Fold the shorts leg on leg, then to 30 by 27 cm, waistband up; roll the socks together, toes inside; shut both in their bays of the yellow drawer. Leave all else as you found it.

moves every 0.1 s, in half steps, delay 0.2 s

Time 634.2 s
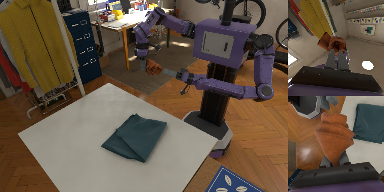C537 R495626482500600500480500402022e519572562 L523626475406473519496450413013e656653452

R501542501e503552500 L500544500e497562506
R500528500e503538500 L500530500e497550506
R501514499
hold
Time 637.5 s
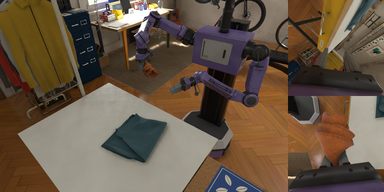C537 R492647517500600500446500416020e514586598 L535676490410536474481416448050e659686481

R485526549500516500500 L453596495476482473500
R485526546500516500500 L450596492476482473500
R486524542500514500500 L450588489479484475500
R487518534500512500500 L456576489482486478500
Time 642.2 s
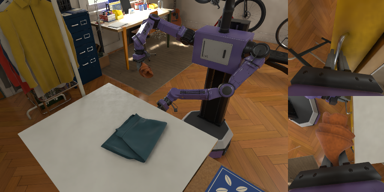C537 R488654530500600500434500425019e514592609 L505716476428549450467413462014e625672488

L503502503
L507502507
L513502515
L521502522
L527502530
L531502534
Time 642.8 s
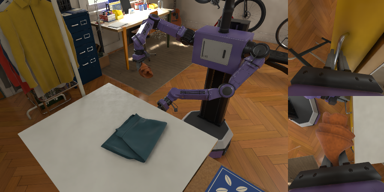C537 R487654530500600500434500425019e514592609 L505716477428549450467413462014e625673488

L535502538
L540502545
L544502549
L549502553
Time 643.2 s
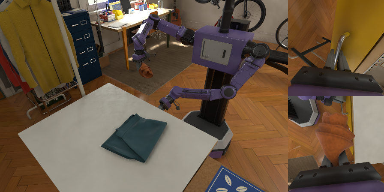C537 R487654530500600500434500425019e514592609 L510716483428549450467414462014e630676487

L552502556
L553502557
L553502557
L555502559500500500500
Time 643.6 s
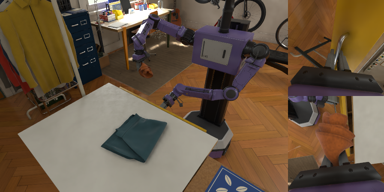C537 R487654530500600500434500425019e514592609 L518716491428549450467414462014e635679487

L555502559
L555502559
L555502559
L555502559
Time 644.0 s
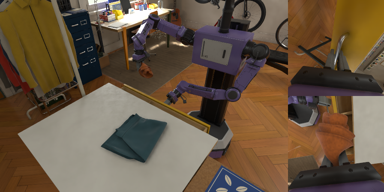C537 R487654530500600500434500425019e514592609 L526716500428549450467413463014e639682488

L555502556
L552502553
L547502549
L543502545
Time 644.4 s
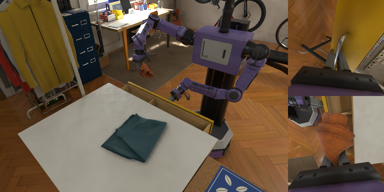C537 R487654530500600500434500425019e514592609 L533716509428549450467413463014e643684490

L540502540
L534502534
L531502529
L525502523
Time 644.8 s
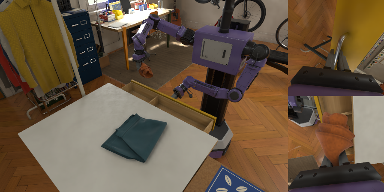C537 R487654530500600500434500425019e514592609 L539716515428549450467413463014e645685492

hold
hold
hold
hold
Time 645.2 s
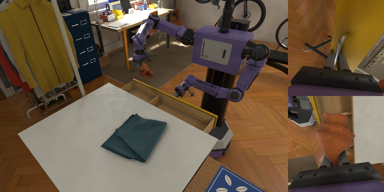C537 R487654530500600500434500425019e514592609 L541716518428549450467413463014e646686492

hold
B499500500
B497500500
B495500500
B494500500
B493500500
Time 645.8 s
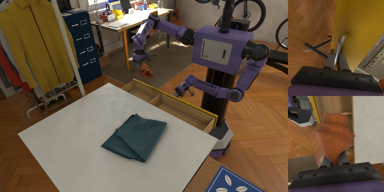C537 R488654530500600500434500425019e514592610 L542716518428549450467413463014e647686493

B492500500
B491500500
B490500500
B490500500
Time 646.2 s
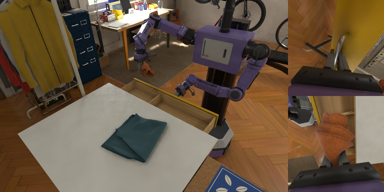C537 R490654532500600500434500425019e516592613 L544716520428549450467413463014e649686496

B489500500
B489500500
B489500500
B490500500
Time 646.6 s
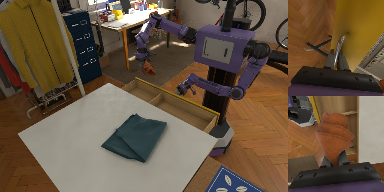C537 R493654536500600500434500425019e519592616 L547716524428549450467413463014e652686499

B490500500
B491500500
B492500500
B493500500
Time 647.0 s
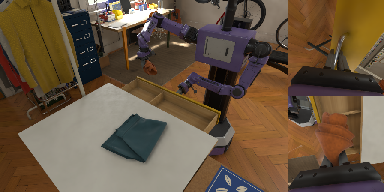C537 R496654539500600500434500425019e522592619 L550716527428549450467413463014e655686502

B494500500
B495500500
hold
hold
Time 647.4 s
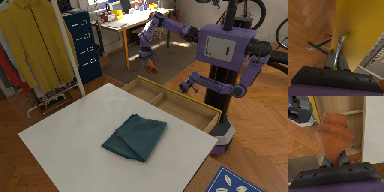C537 R497654541500600500434500425019e524592621 L551716529428549450467413463014e656686504

B499500500
B497500500
B495500500
B493500500
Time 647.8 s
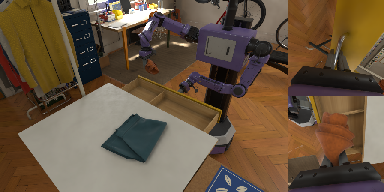C537 R498654542500600500434500425019e524592621 L552716530428549450467413463014e657686504

B490500500
B488500500
B487500500
B486500500
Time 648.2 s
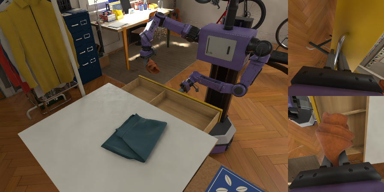C537 R500654544500600500434500425019e527592624 L554716532428549450467413463014e659686507

B484500500
B484500500
B484500500
B484500500
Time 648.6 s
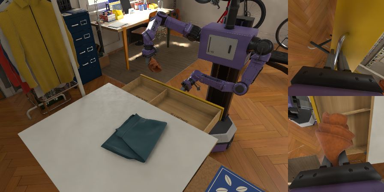C537 R504654548500600500434500425019e530592628 L557716536428549450467413463014e662686511

B484500500
B485500500
B487500500
B489500500
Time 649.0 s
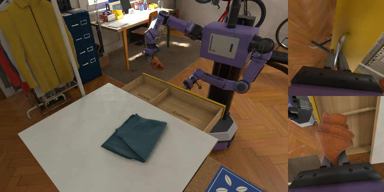C537 R508654553500600500434500425019e534592633 L562716541428549450467413463014e667686516

B491500500
B492500500
B495500500
B497500500
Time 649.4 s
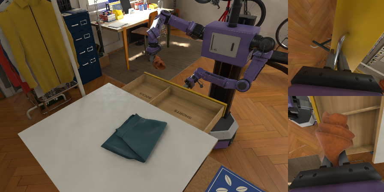C537 R512654557500600500434500425019e538592637 L565716545428549450467413463014e671686520

hold
hold
hold
R503498500500500500500 L500500500500500500500
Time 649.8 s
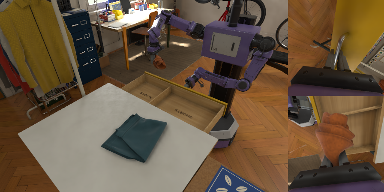C537 R512654558500600500434500425019e539592638 L566716546428549450467413463014e671686521

L501500501
L503500503
R500500500 L506500505
L509500508
L512500511
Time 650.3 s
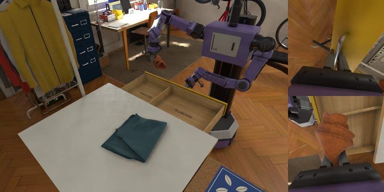C537 R513654558500600500434500425019e539592638 L566716546428549450467413463014e671686521

L513500512
L513500512
L513500512
L513500512
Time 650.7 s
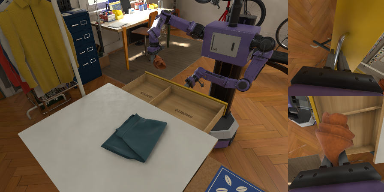C537 R512654558500600500434500425019e539592638 L567716547428549450467413463014e672686521

L515500516
L501498501500500500500
hold
hold
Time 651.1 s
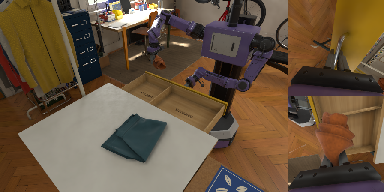C537 R512654558500600500434500425019e539592638 L567715547428549450467413463014e672686521

hold
hold
hold
hold
